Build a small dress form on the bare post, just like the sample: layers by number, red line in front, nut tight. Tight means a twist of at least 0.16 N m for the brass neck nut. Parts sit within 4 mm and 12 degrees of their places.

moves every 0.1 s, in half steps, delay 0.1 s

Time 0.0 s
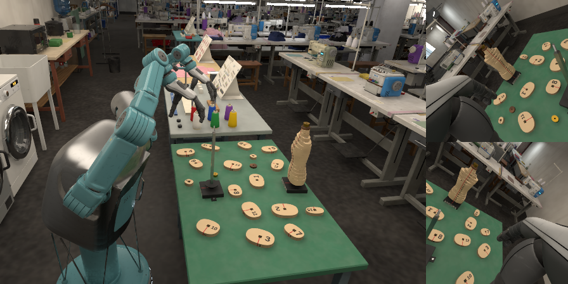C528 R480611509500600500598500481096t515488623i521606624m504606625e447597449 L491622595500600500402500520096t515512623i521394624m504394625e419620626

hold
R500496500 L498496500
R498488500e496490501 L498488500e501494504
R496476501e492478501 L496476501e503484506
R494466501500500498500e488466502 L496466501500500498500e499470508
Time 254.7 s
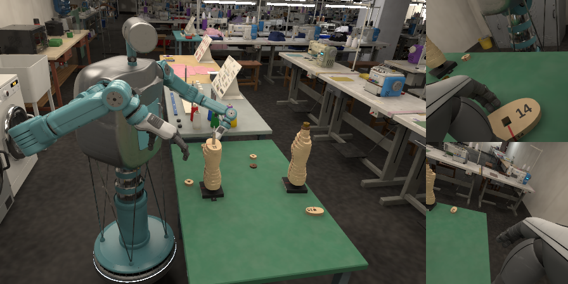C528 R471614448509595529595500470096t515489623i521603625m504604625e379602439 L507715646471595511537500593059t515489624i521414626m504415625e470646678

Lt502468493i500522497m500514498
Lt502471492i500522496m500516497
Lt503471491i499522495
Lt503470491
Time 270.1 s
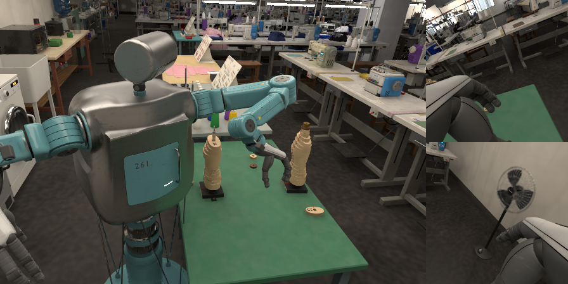C528 R422614346524595519562500422096t515489623i521603625m504604625e341602391 L558643456515595473412500453062t516492625i521414626m504414625e567585516

L517510508500494500500
L538520517500488500500
L555530529500480500500
L564536538500476500500
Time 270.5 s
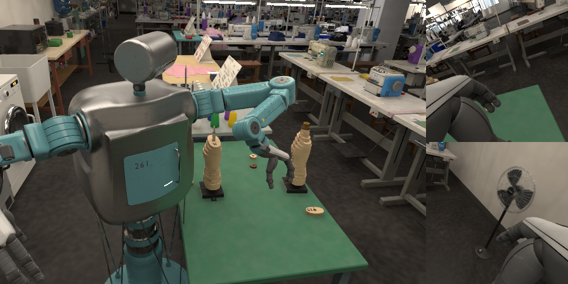C528 R422614346524595519562500422096t515489623i521603625m504604625e341602390 L565647459517595474416500446062t516492625i521414626m504414625e567588520

L568542549500474500500
L569544557500472500500e495526556
L568544565500470498500e491524551
L568542569500470498500e489524553
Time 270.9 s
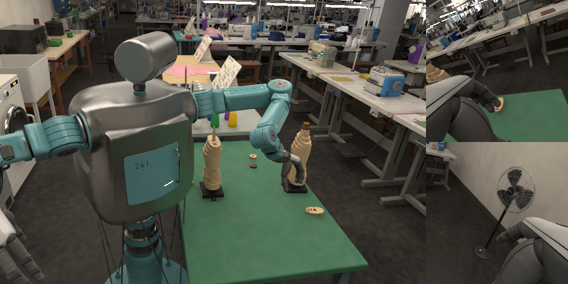C528 R422614346524595519562500422096t515489623i521603625m504604625e341602391 L579656471521595478428500430062t516492625i521414626m504414625e566594531

L565542573500470500500e487522555
L563540575500470500500
L563538575500470498500
L563540575500470498500
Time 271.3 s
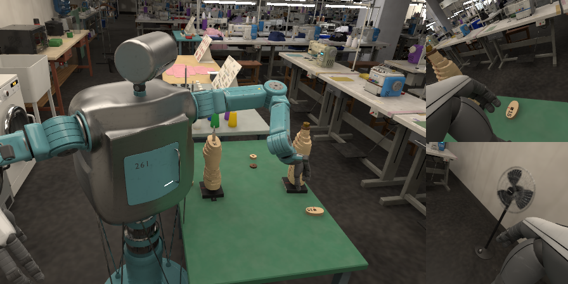C528 R422614346524595519562500422096t515489623i521603625m504604625e341602390 L593664486526595483445500416062t516492625i521414626m504414625e563599542

L563540573500470500500
L566542571500468500500
L566546565500470498500
L565554559500470498500
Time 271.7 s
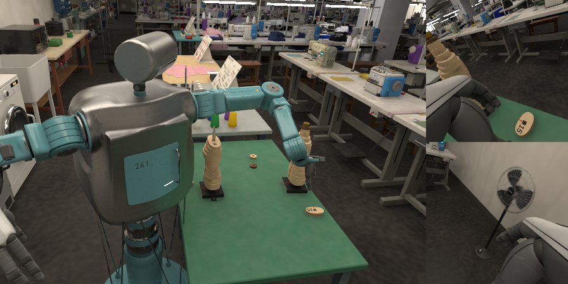C528 R422614346524595519562500422096t515489623i521603625m504604625e341602390 L607673501529595489465500406062t516492625i521414626m504414625e562602545

L562564548500470498500
L556576537500470500500e518524452
L543588524500470500500
L530592514500472500500
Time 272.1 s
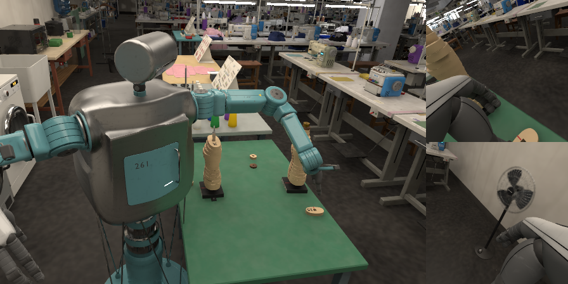C528 R422614346524595519562500422096t515489623i521603625m504604625e341602390 L619689510530595496487500401062t516492625i521414626m504414625e565606536

L520586504500476498500
L510576501500478498500
L504560499500484498500
L500544498500488500500
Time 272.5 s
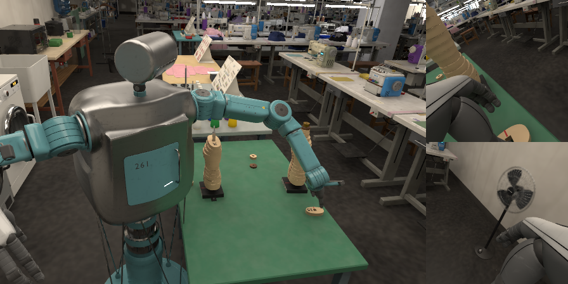C528 R422614346524595519562500422096t515489623i521603625m504604625e341602390 L622705511531595501502500400062t516492625i521414626m504414625e566615523

L500524500
L500510500500498500500
hold
hold
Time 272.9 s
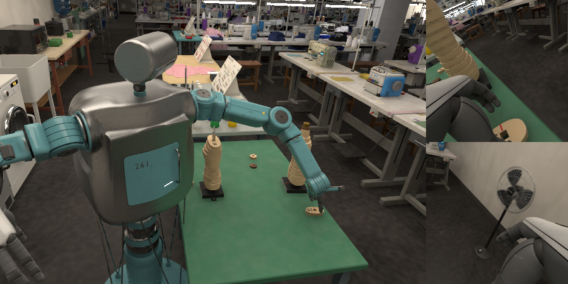C528 R422614346524595519562500422096t515489623i521603625m504604625e341602390 L622709511531595502505500400062t516492625i521414626m504414625e566618521

hold
hold
hold
L502498500
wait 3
L492508497
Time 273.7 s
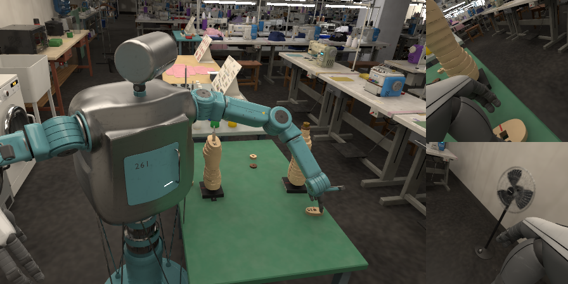C528 R422614346524595519562500422096t515489623i521603625m504604625e341602390 L622708511531595502505500400062t516492625i521414626m504414625e566618521

L487518492
L491526493
L496528498t500498500i500502500m500503500
L500526500t500495500i500504500m500505500
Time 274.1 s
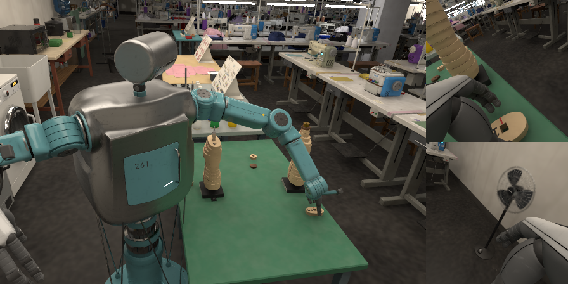C528 R422614346524595519562500422096t515489623i521603625m504604625e341602390 L620713510531595502505500400062t516492624i521415626m505415625e566621519

L500520500i500504500
L500510500t500496500i500504500m500503500
Lt500494500i500504500m500502500
Lt500485498i500510499m500506499
